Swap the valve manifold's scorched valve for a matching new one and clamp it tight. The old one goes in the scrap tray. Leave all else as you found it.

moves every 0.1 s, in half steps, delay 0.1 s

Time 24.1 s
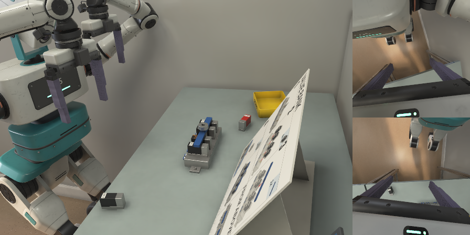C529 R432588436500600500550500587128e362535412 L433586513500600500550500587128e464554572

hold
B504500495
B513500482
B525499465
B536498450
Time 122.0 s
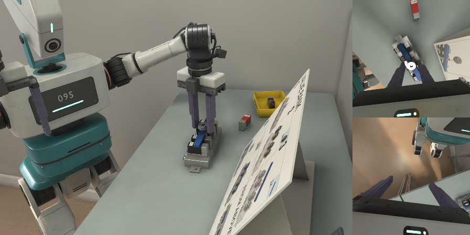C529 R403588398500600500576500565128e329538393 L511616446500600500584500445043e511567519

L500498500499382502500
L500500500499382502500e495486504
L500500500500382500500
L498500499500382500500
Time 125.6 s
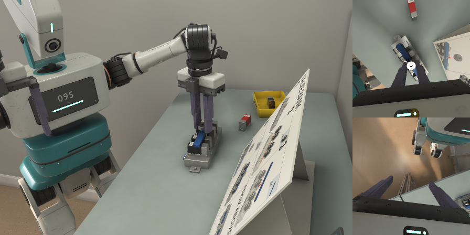C529 R403589398500600500576500565128e329538393 L510616446499600500557500418029e511569518

L502500501498618499500
L502500501498610499500e503508499
L502500501498570499500
L502500501498526499500
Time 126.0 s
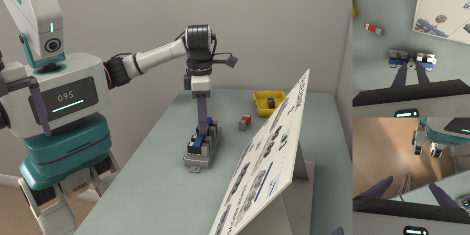C529 R403588398500600500576500565128e329538393 L510616446499600500480500402029e512570518

hold
hold
L502500501500502500521
hold
hold
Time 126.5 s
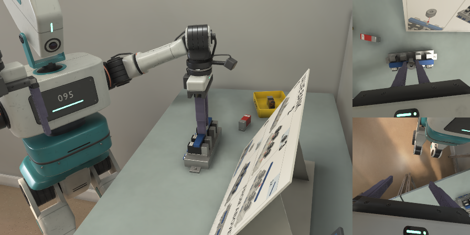C529 R402588398500600500576500565128e329538393 L510617446499600500475500403029e512570518

hold
hold
hold
L500496500
L500488500
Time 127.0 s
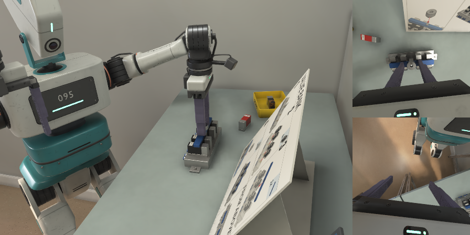C529 R403588398500600500576500565128e329538393 L511616446500600500474500403050e512570518

L500478500
L500468500e492480497
L497466501e489472498
L491472503e492476502
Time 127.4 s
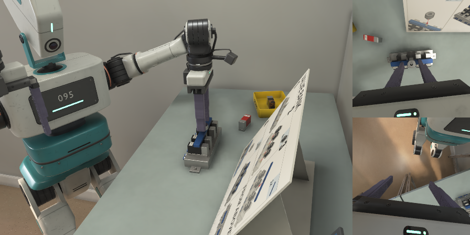C529 R403589398500600500576500565128e329538393 L511612446500600500474500403050e511568518

L481468507e490470505
L469454511e483458508
L462440514e477452509
L460436514e473448509
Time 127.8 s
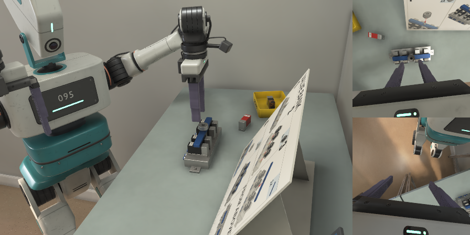C529 R403589398500600500576500565128e329538393 L506602448500600500474500403050e507558519

L465444513e475454510
L477462509e481468507
L488480504e488482504
hold
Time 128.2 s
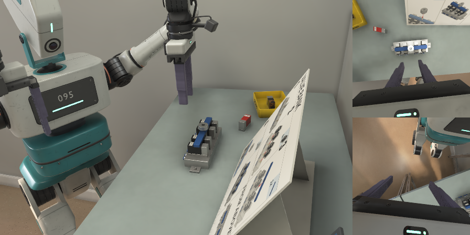C529 R402588398500600500576500565128e329538393 L499592450500600500474500403050e503551521

hold
hold
hold
hold
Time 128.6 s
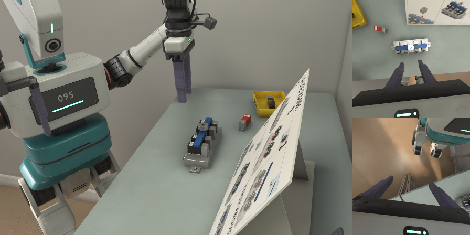C529 R403588398500600500576500565128e329538393 L499591450500600500474500403050e503550521

hold
hold
hold
hold
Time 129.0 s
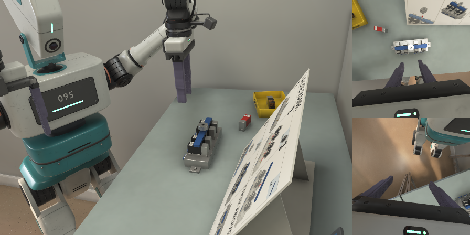C529 R403588398500600500576500565128e329538393 L499591450500600500474500403050e503551521

hold
hold
hold
hold
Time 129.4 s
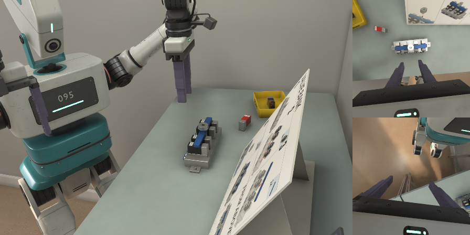C529 R403588398500600500576500565128e329538393 L499591450500600500474500403050e503551521

done
